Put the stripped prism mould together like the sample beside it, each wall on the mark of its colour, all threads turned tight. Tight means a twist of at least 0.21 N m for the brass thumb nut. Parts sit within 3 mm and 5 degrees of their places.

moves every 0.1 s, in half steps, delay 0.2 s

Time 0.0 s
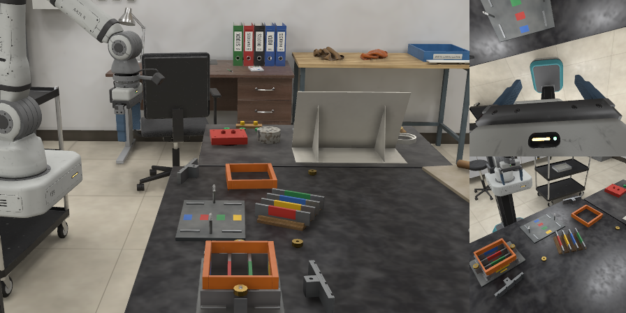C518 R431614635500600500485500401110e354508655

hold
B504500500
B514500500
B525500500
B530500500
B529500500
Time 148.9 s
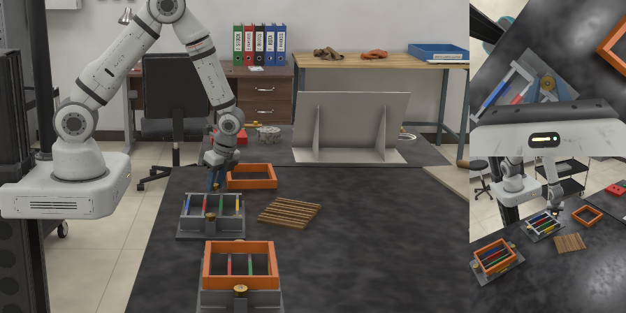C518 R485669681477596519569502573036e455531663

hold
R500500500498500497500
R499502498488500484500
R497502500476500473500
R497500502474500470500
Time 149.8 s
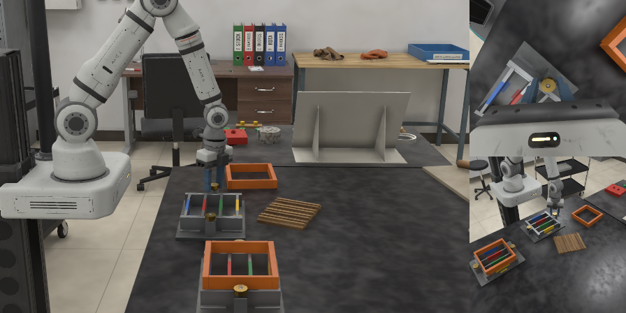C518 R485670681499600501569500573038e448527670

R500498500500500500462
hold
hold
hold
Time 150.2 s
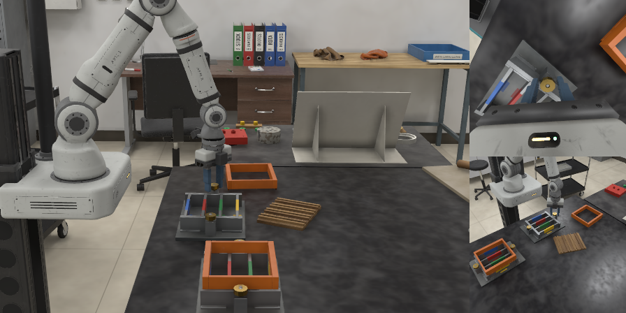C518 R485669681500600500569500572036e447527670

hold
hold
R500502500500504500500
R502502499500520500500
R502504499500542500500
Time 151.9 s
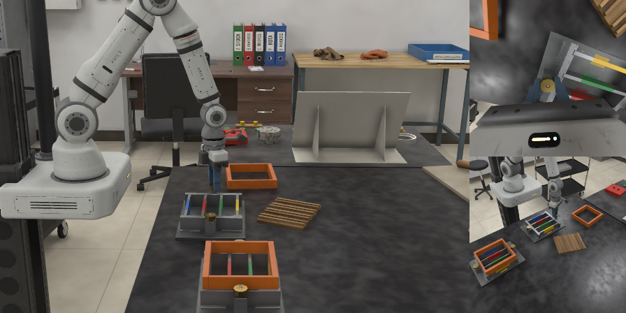C518 R486669681501600500529500404027e448527670

R494502502501620502500
R494500502501620502500
R495500504501620502500
R495500504501620502500
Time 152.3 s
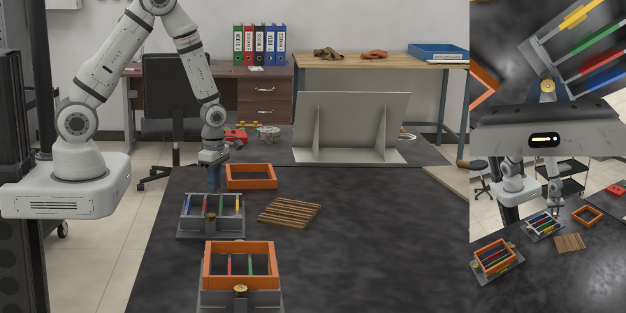C518 R486669680501600500444500417027e448527670

R496500505503620500500
R496500505503620500500
R499500506503620500500
R499500506502620499500
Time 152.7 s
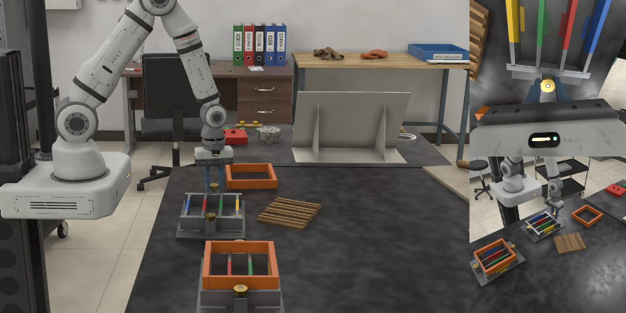C518 R485669680500600499400500491027e448527670

R499500506502620499500
R501500504502612499500
R501500504500572500500
hold
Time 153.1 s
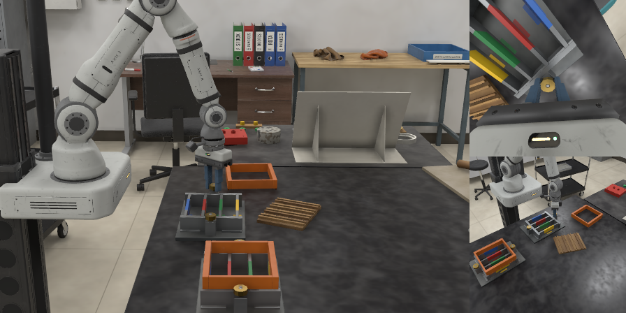C518 R485670680500600500430500572027e448527670

hold
hold
R500500500
hold
hold
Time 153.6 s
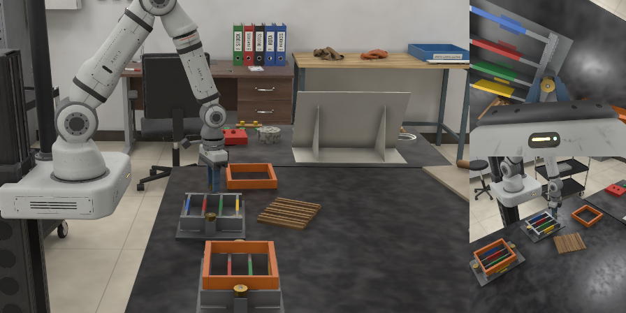C518 R485670680500600499456500590027e448527670

hold
R500500500500500500510
R500500500500500500509
hold
hold
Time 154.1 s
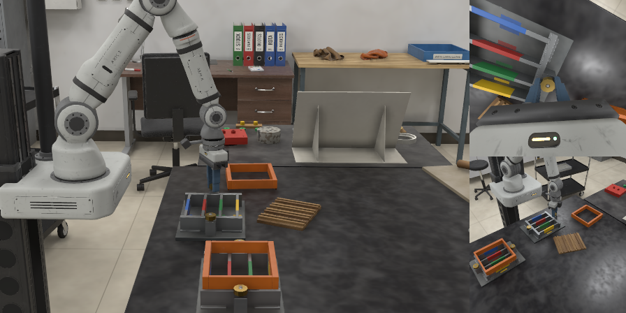C518 R485670680500600500456500590030e448527670

R501498502500484500500
R501498502502440499500
R501498502502404499500
R501498502500390500500
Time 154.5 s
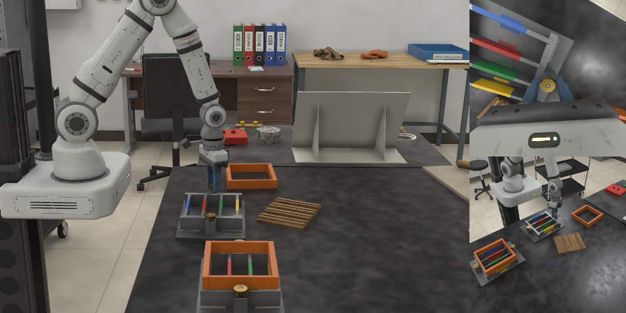C518 R485670680500600500452500588036e448527670

R501498502500388500500
R500500500500386500500
R499500498500386500500
R500500500500388500500
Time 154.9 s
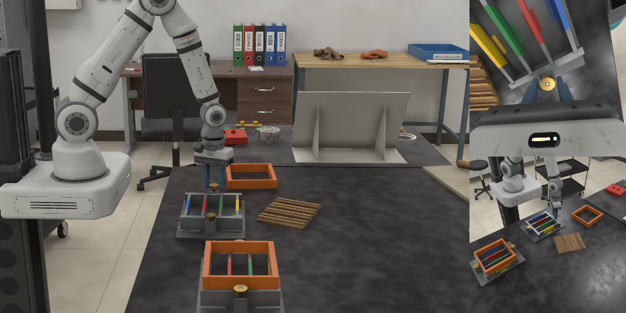C518 R485669681500600500404500529036e447527670

R500500500500388500500
R500500500500388500500
R500500500500388500500
R500500500500388500500
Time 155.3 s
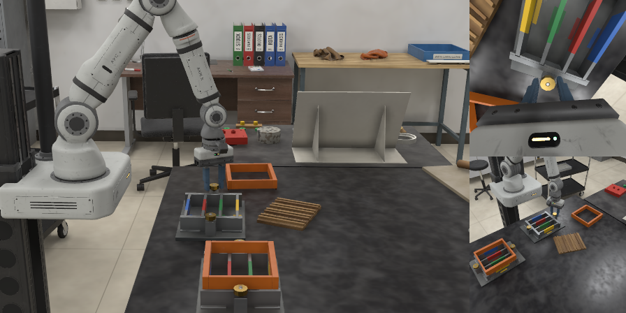C518 R485669681500600500415500447036e447527670

R500498500500388500500
R499498498500386500500
R500500500500386500500
R500500500500388500500
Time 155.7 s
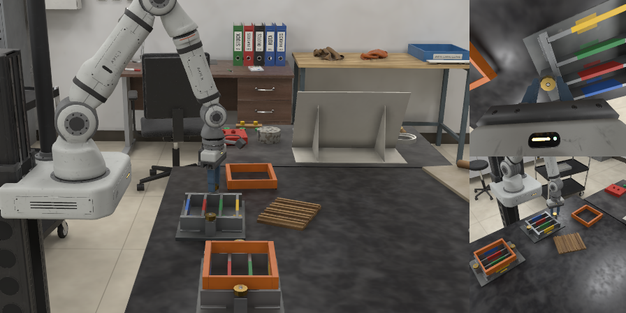C518 R485669681500600500483500401036e447527670

R500500500500388500500
R499500498500388500500
R500500500500388500500
R500500500500388500500
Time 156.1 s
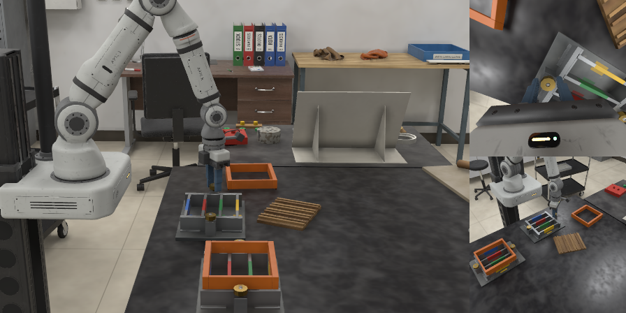C518 R485669681500600500570500429036e447527670

R498500501500386500500
R498500501500386500500
R500498500502388499500
R500498500502388499500
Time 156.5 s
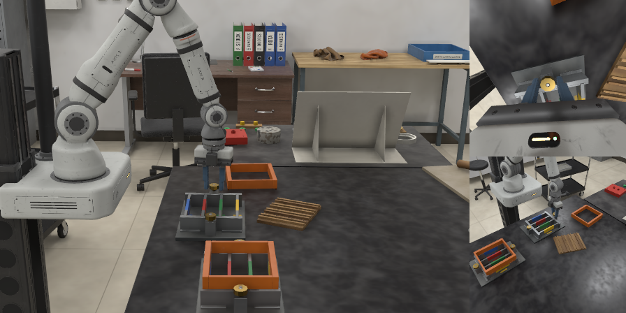C518 R485669681499600500600501506036e448527670

R499500498499388498500
R500500500499388498500
R500500500500404500500
R500500500500448500500
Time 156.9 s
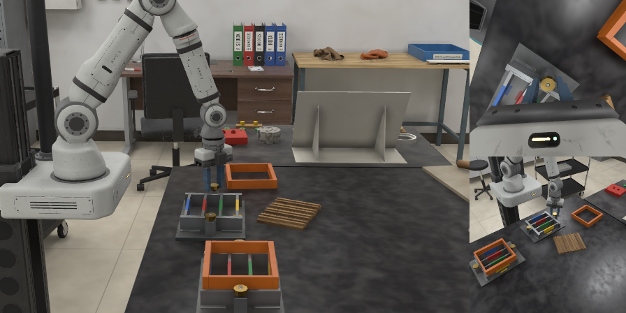C518 R485669681500600500562500578036e447527670

R500500500
hold
hold
R500500500500500500464
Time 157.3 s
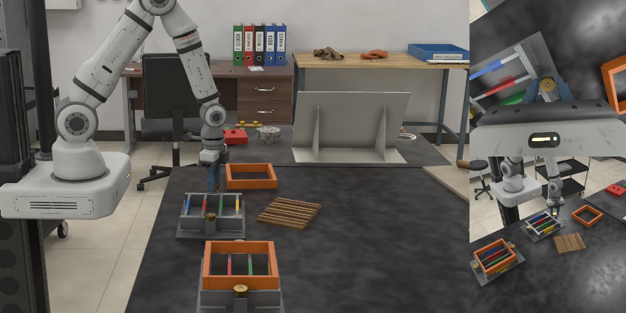C518 R485669681500600500532500595036e447527670

hold
hold
hold
hold
hold
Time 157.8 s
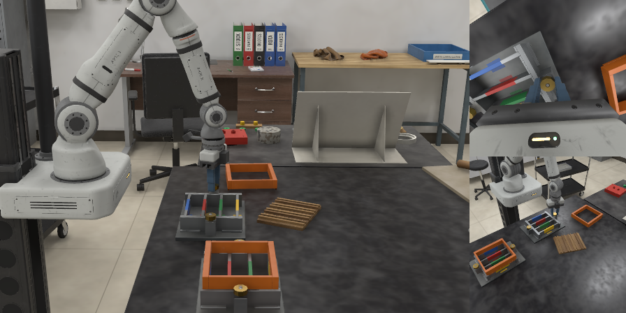C518 R485669680500600500533500595027e447527670

R500498500500506500500
R500498500500522500500
R500498500500548500500
R500498500500584500500
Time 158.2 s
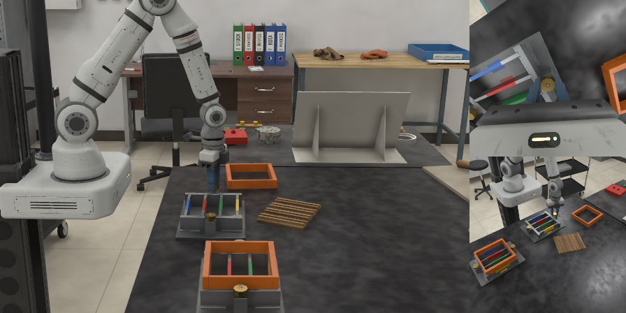C518 R485669680500600500536500593027e447527670

R500498500500608500500
R500498500500616500500
R500498500500618500500
R500498500500620500500
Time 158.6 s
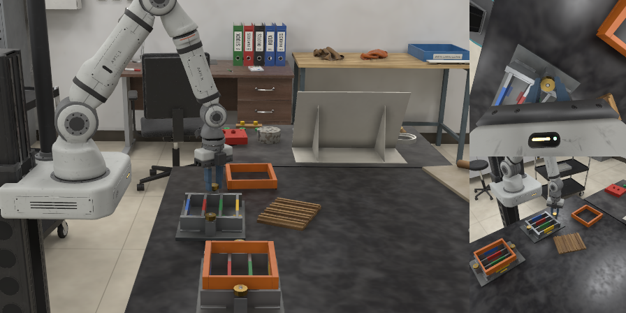C518 R485669681500600500585500552027e447527670

R499498498500620500500
R499498498500618500500
R499498498500618500500
R497498500500618500500
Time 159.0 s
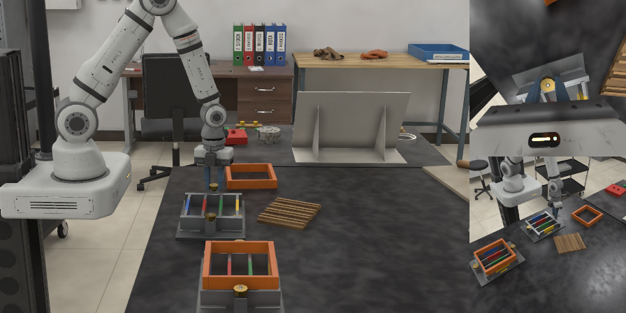C518 R485669681500600500590500456027e448527670

R497498500500618500500
R497498500500618500500
R497498500500620500500
R496498501500620500500
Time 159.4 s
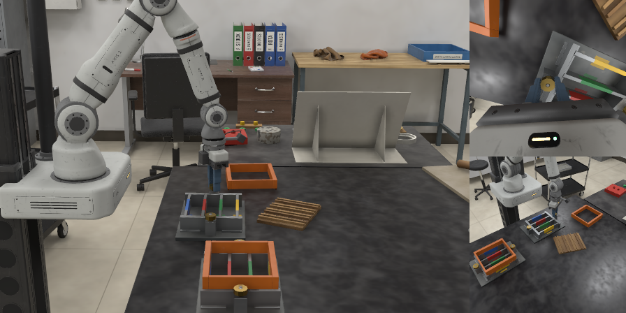C518 R485669680500600500533500406027e448527670

R496498501500618500500
R497498502500618500500
R497498502500618500500
R497498502500618500500
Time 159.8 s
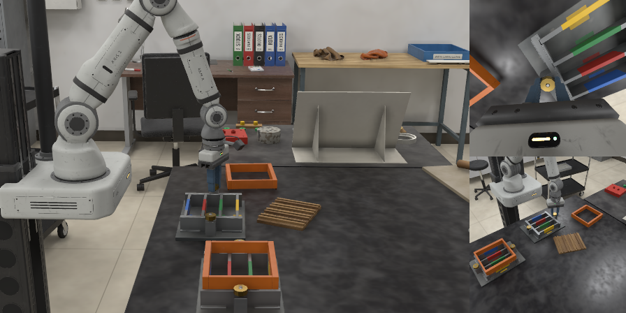C518 R485669680500600500448500415027e448527670

R497498502500620500500
R498498504500620500500
R498498504500618500500
R498498504500618500500
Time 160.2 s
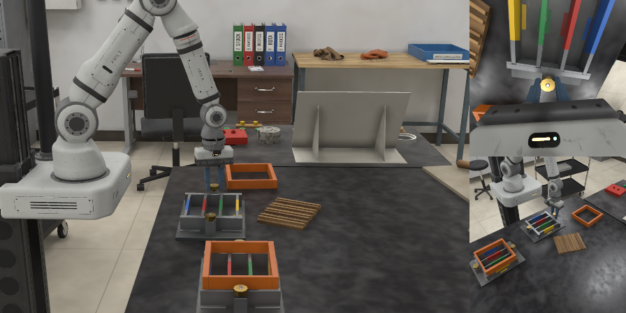C518 R485670680500600500401500488027e448527670

R500498503500618500500
R500498503500618500500
R500498503500600500500
R500498503500556500500
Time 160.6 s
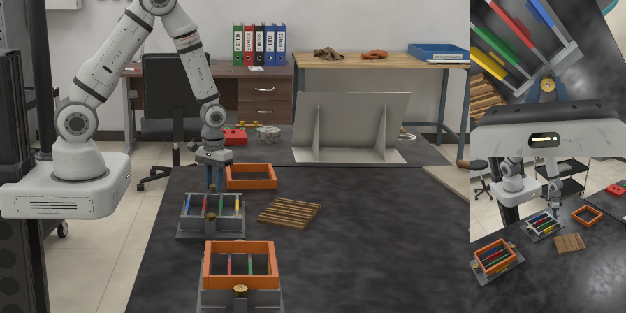C518 R485670680500600500428500569027e448527670

hold
hold
R500500500500500500500
hold
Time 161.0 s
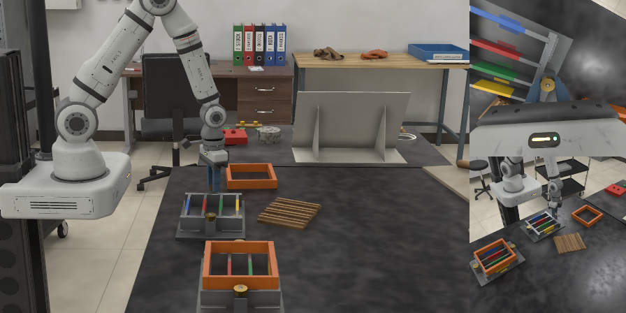C518 R485670680500600500457500590027e448527670

hold
hold
R500500500500500500510
R500500500500500500509
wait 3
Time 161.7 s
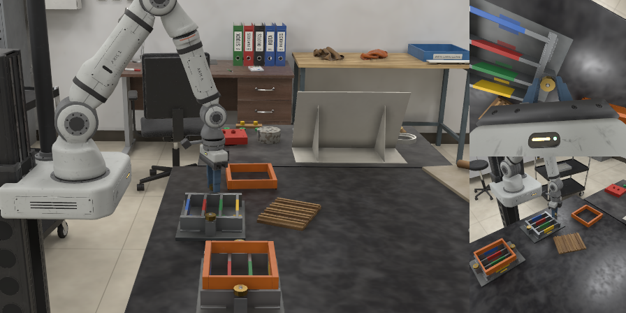C518 R485670680500600500457500590036e448527670

R500498500500470500500
R501498502500424500500
R500498503500396500500
R498500501500388500500
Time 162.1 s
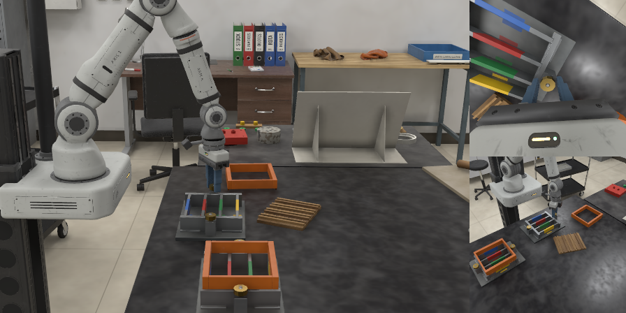C518 R485669680500600500442500582036e448527670

R500500500500386500500
R500500500500388500500
R500500500500388500500
R500500500500388500500
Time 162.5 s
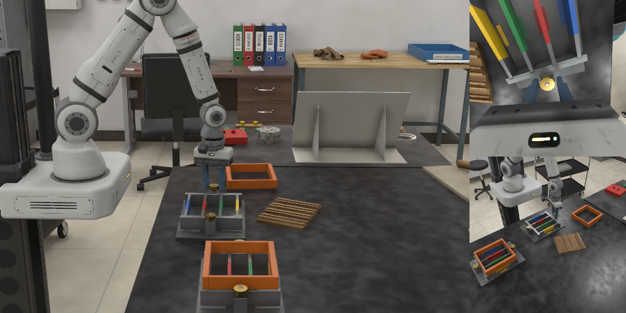C518 R485669681500600500400500502036e448527670

R500500500500388500500
R500500500500386500500
R500498500500386500500
R500498500500388500500
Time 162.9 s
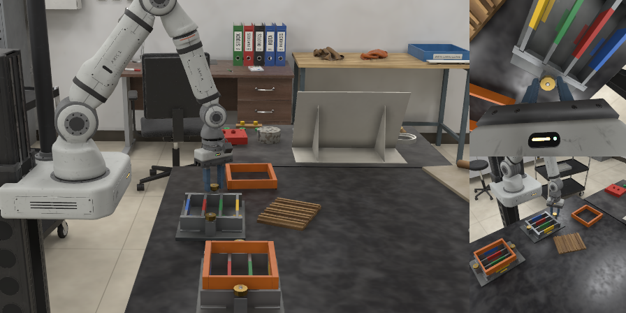C518 R485670681500600500425500434036e448527670

R500500500500388500500
R500500500500388500500
R500500500500388500500
R499500498500388500500
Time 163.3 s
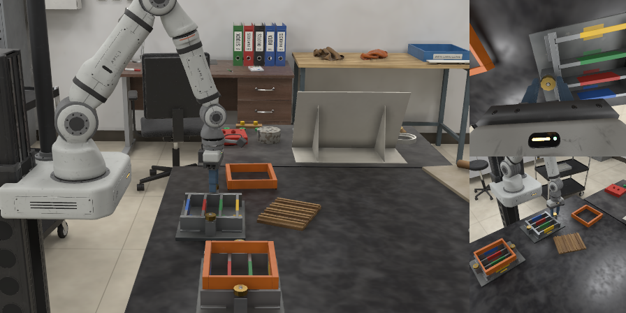C518 R485670681500600500510500401036e448527670

R499500498500386500500
R500500500500386500500
R500498500500388500500
R500498500499388498500
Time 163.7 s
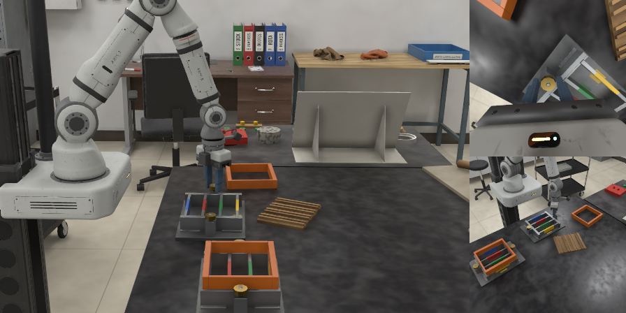C518 R485670681500600501575500434036e448527670

R500500500499388498500
R500500500500388500500
R500500500500388500500
R500500500500388500500
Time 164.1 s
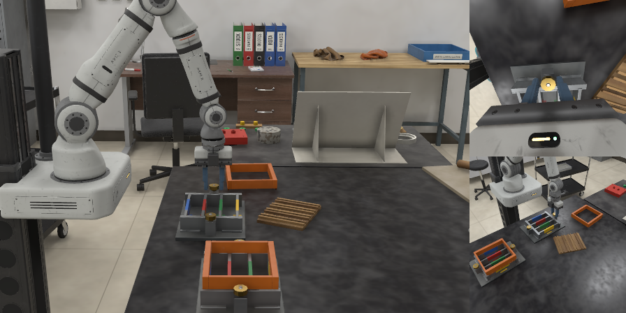C518 R485669681500600500597500522036e448527670

R500500500500386500500
R500500500500388500500
R500500500500418500500
R500498500500462500500
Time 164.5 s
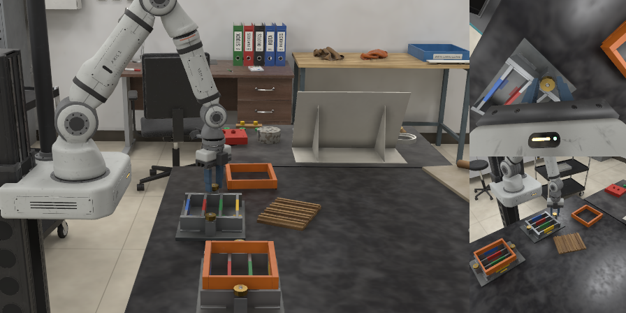C518 R485670681500600500557500582036e448527670

hold
hold
R500500500500500500464
hold
hold
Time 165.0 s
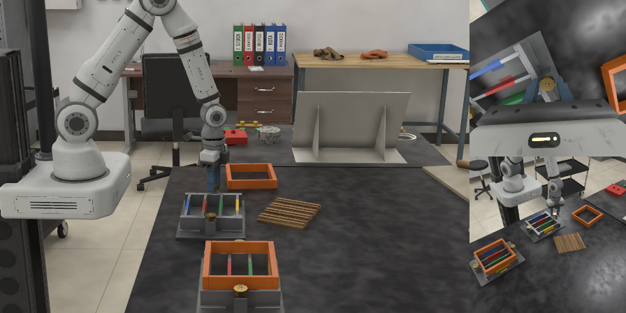C518 R485669681500600500533500595036e448527670

hold
R498500501
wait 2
R498500501500512500500
R498500501500528500500
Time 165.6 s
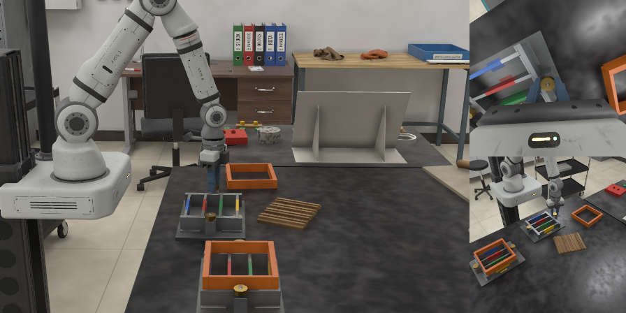C518 R485669680500600500532500595027e448527670

R498500501500558500500
R498500501500594500500
R498500501500614500500
R498500501500620500500
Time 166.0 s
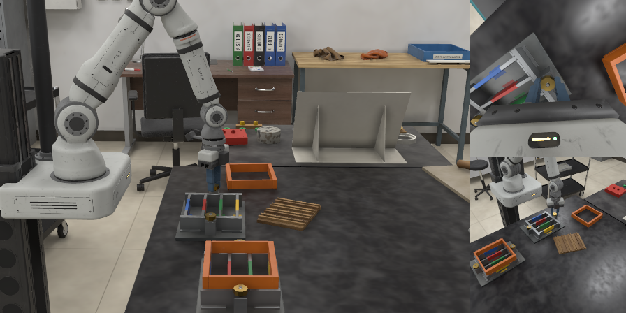C518 R485669680500600500553500585027e448527670

R498500501500620500500
R498500501500620500500
R498500501500620500500
R498500501500620500500
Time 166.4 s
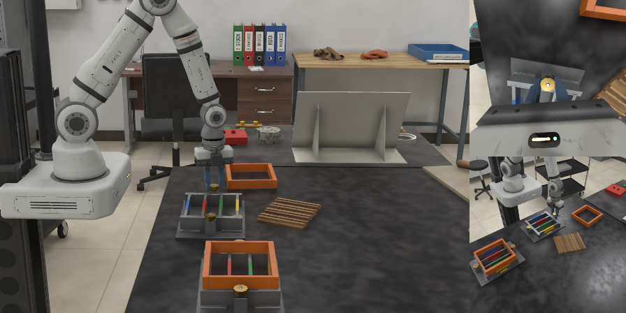C518 R485670680500600500600500504027e448527670

R498500501500620500500
R498500501500620500500
R498500501500620500500
R498500501500620500500
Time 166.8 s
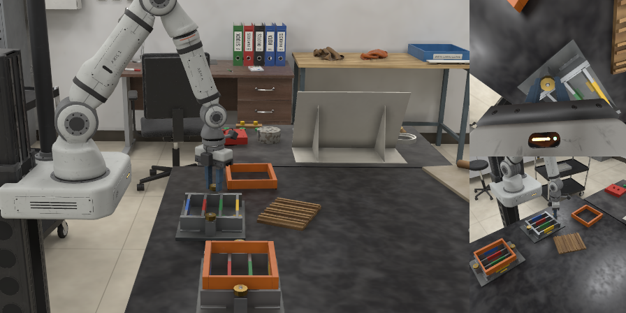C518 R485670680500600500574500433027e448527670

R498500501501620502500
R498500501501620502500
R498500501500620500500
R498500501500620500500
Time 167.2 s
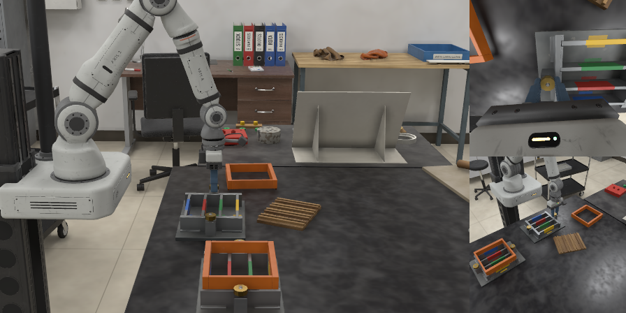C518 R485670680500600500483500401027e448527670

R498500501500620500500
R498500501500618500500
R498500501500618500500
R498500501500620500500
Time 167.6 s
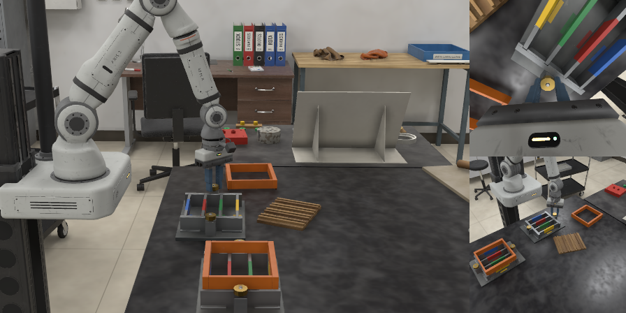C518 R485670680500600500413500452027e448527670

R498500501500620500500
R498500501500618500500
R498500501500618500500
R498500501500618500500
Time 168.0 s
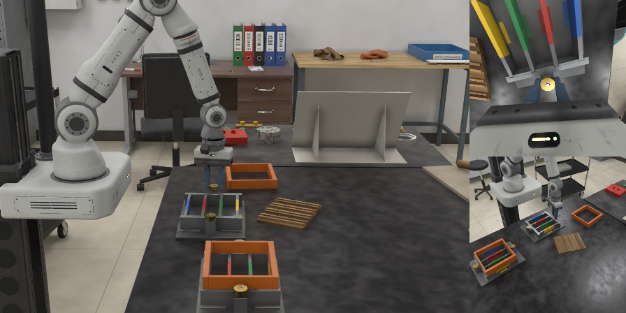C518 R485670680500600500404500527027e448527670

R498500501500588500500
R498500501500540500500
R498500501500510500500
hold
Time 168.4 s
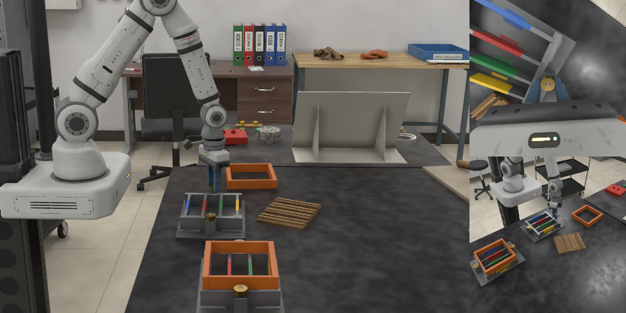C518 R485670680500600500452500588027e448527670

R498500501500500500510
R498500501500500500509
hold
hold
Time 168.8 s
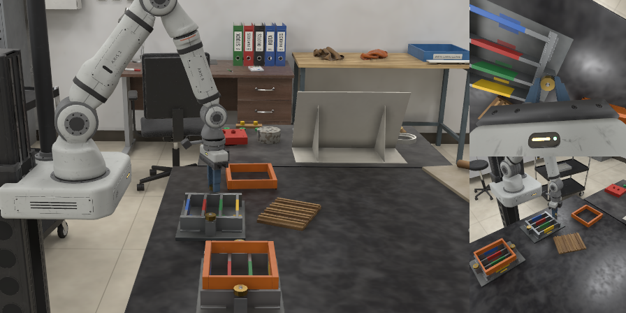C518 R485670680500600500456500590027e448527670

hold
R500500500500470500500
R500500500500424500500
R500500500502396499500
